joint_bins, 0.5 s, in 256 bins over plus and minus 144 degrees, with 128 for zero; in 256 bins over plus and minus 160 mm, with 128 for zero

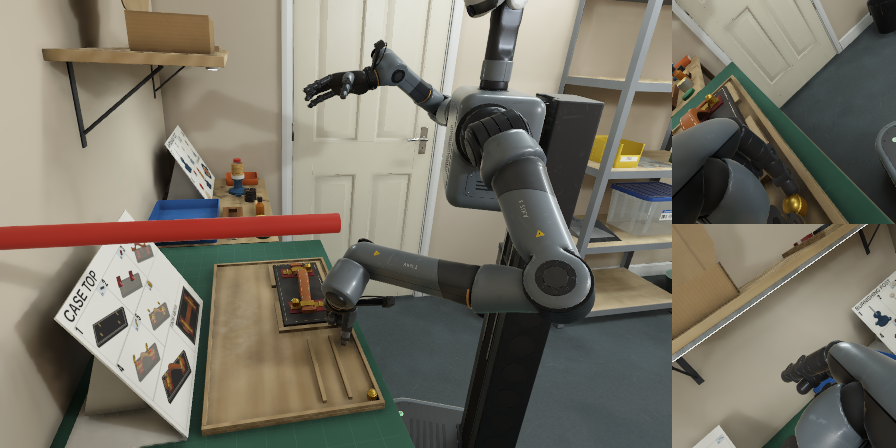R joints 9 81 21 136 -103 52 -75, 461 -119 1330, 35 85 -40, 91 -40 -5, 96, tips 17 -13 122, 29 106 123, 6 107 125, -18 107 121. L joints -27 53 -9 127 73 -61 -59, 319 259 844, -1 0 -100, -26 97 0, 5, tips 16 -30 123, 25 -59 124, 6 -44 69, -13 -41 61. Torso joints 753. Base. Camera 218 1036 1440, 15 -91 -38, -98 -19 5

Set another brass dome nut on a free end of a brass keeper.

128 128 128 128 128 128 128 255 128 128 128 128 128 128 128 128 128 128 128 128 127 130 132 135 127 126 137 0 128 127 128 128 128 128 128 128 125 128 127 125 128 128 128 128
